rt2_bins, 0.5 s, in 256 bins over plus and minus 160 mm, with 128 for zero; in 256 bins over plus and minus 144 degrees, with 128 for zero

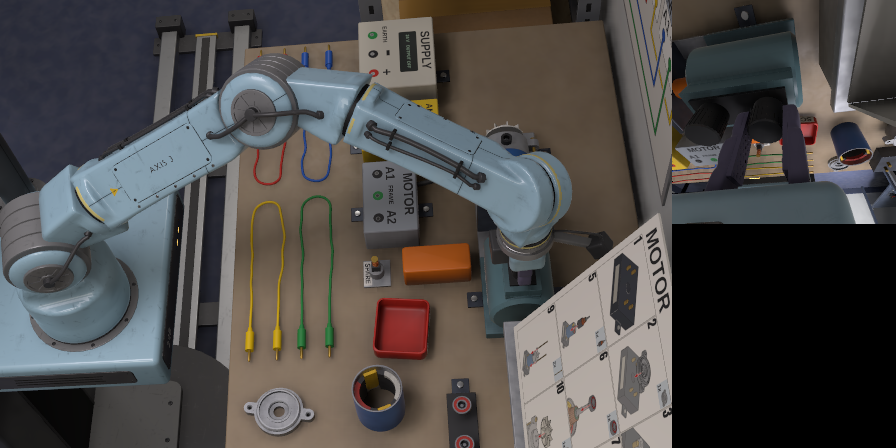R 704 -78 145, 1 0 -100, 6 -100 0, 28. Camera 606 -788 1434, -10 53 -84, 99 0 -11

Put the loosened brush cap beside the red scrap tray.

0 129 129 128 128 128 133 201
